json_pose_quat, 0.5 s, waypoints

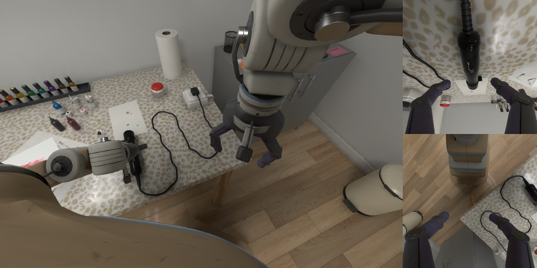R 282 25 284, 0 0 -100, 0 100 0, 77, tips 0 -48 146, 0 45 147. L 273 385 79, 42 41 -81, -69 73 0, 77, tips 0 49 146, 0 -45 147. Camera 88 31 596, 55 23 -80, 39 -92 0
{"right": {"position": [0.282, 0.025, 0.284], "rotation": [0.001, 0.000, -1.000, 0.001], "gripper": 0.077, "thumb": [0.000, -0.048, 0.146], "index": [0.000, 0.045, 0.147]}, "left": {"position": [0.273, 0.385, 0.079], "rotation": [0.286, -0.351, 0.884, 0.116], "gripper": 0.077, "thumb": [0.000, 0.049, 0.146], "index": [0.000, -0.045, 0.147]}}

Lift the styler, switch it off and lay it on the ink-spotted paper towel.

{"right": {"position": [0.283, 0.025, 0.284], "gripper": 0.070, "thumb": [0.000, -0.045, 0.146], "index": [0.000, 0.043, 0.147]}, "left": {"position": [0.265, 0.385, 0.075], "rotation": [0.275, -0.373, 0.878, 0.116], "gripper": 0.070, "thumb": [0.000, 0.044, 0.146], "index": [0.000, -0.043, 0.147]}}
